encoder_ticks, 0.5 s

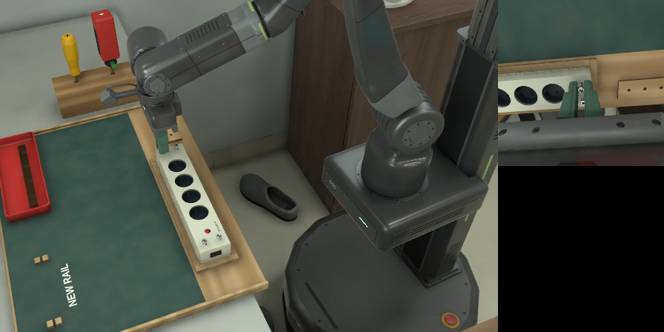R joints 12 34 79 0 67 -8, 545 -171 78, 0 0 -100, -8 -100 0, 8. Torso joints 302. Camera 789 701 910, -32 -63 -71, -89 45 0
2187,2431,2947,2050,2813,1957,8,302

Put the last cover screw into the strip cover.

2187,2436,2953,2050,2802,1958,0,302
